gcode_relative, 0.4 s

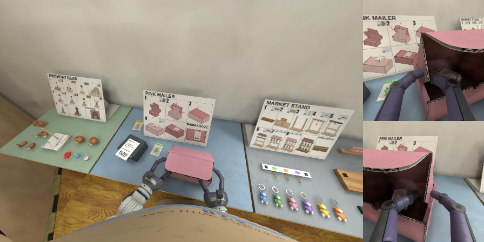R 278 -121 112, 98 8 -18, 8 -100 0, 23, tips 0 -17 146, 0 22 146. L 322 76 114, 86 -48 -17, -48 -88 0, 0, tips 0 8 145, 0 -5 145. Base. Camera 88 3 693, 64 2 -76, 3 -100 0

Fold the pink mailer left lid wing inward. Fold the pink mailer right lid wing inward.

T1 G91 G1 X-22.6 Y4.9 Z3.0 A0.0 B0.0 C0.0 S73.4
T1 M100 (thumb) 0.0 -32.1 0.1
T1 M100 (index) 0.0 25.4 -0.1
